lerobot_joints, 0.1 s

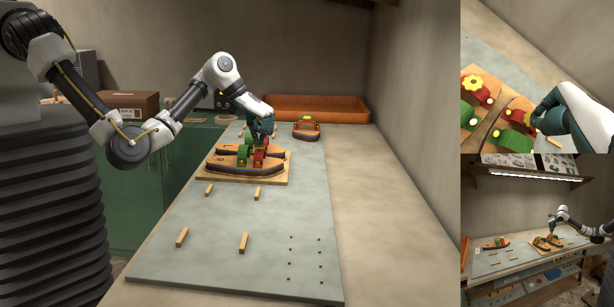R joints 21 32 105 4 -99 48, 479 -456 117, 1 0 -100, 63 -77 1, 0, tips 13 41 125, 17 51 125, 7 44 70, -10 41 62, -21 40 56. Torso joints 350. Base. Camera -226 -1182 429, 60 73 -33, 77 -64 -1
{"j1.pos": 21.2, "j2.pos": 31.7, "j3.pos": 105.4, "j4.pos": 3.6, "j5.pos": -99.2, "j6.pos": 48.4, "grip.pos": 0, "thumb_x.pos": 13.3, "thumb_y.pos": 40.5, "thumb_z.pos": 124.8, "index_x.pos": 16.8, "index_y.pos": 50.9, "index_z.pos": 125.4, "middle_x.pos": 6.5, "middle_y.pos": 43.8, "middle_z.pos": 70.1, "ring_x.pos": -10.2, "ring_y.pos": 40.7, "ring_z.pos": 62.5, "little_x.pos": -21.3, "little_y.pos": 39.7, "little_z.pos": 56.3, "t1.pos": 349.5, "forward.pos": 0.0, "left.pos": 0.0, "turn_left.pos": 0.0}

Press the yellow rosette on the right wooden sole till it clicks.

{"j1.pos": 19.6, "j2.pos": 31.0, "j3.pos": 103.5, "j4.pos": 3.0, "j5.pos": -96.7, "j6.pos": 48.5, "grip.pos": 0, "thumb_x.pos": 15.0, "thumb_y.pos": 44.6, "thumb_z.pos": 123.8, "index_x.pos": 16.9, "index_y.pos": 48.3, "index_z.pos": 124.4, "middle_x.pos": 6.5, "middle_y.pos": 43.8, "middle_z.pos": 72.5, "ring_x.pos": -10.2, "ring_y.pos": 40.8, "ring_z.pos": 63.9, "little_x.pos": -21.0, "little_y.pos": 39.7, "little_z.pos": 58.2, "t1.pos": 348.9, "forward.pos": 0.0, "left.pos": 0.1, "turn_left.pos": 0.0}
